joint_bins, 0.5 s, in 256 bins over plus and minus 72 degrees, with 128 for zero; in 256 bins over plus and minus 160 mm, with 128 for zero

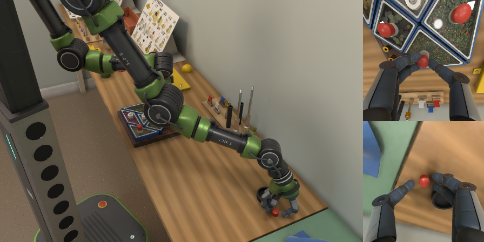R joints 57 24 52 -16 -40 -155, 377 -709 825, 0 3 -100, -28 96 3, 34, tips 0 -26 145, 12 25 146, -12 25 147. L joints -46 13 79 -36 -97 -80, 440 -71 886, -1 -7 -100, 55 83 -7, 11, tips 0 16 144, 12 -13 146, -12 -12 146. Torso joints 758. Base. Camera -346 -1024 1774, 53 57 -62, 73 -68 0

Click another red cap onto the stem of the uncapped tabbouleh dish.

128 128 127 128 128 128 64 128 128 128 128 127 128 128 128 128 128 128 124 128 131 130 0 128 128 128 128 128 128 128 128 128 128 128 128 128
